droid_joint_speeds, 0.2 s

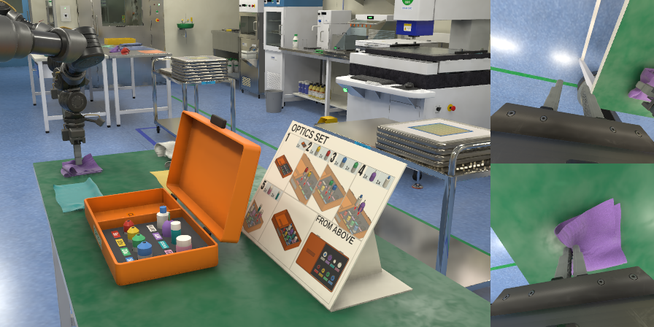R joints 84 -11 -119 72 -61 3 18, 492 43 26, 0 0 -100, -38 -93 -1, 6. L joints 99 27 -119 87 -65 9 -52, 575 257 132, 0 0 -100, -37 -93 0, 36. Torso joints 786. Base. Camera -403 -1617 543, 69 67 -28, 69 -72 0

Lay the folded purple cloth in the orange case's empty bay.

[0.13, 0.12, 0.10, 0.27, -0.08, -0.03, 0.11, 0.96, 0.00, 0.00, 0.00, 0.00, 0.00, 0.00, 0.00, 0.68, 0.000, 0.000, 0.000, 0.00]
